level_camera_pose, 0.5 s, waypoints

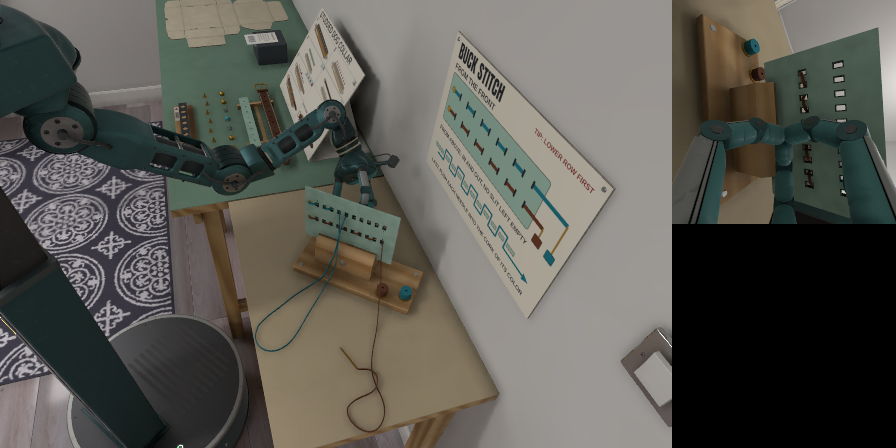R 84 753 712, 9 42 -90, -71 -61 -35, 0, tips 0 -7 137, 7 4 138, -7 4 137. Base. Camera 889, 3 74 67, 100 -4 0
R521688428509542410429439465000t500500500i500500500m500500500 B500500500

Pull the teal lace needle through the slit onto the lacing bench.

R515686429486523404444418489000t500503498i495497497m503497498 B500500501
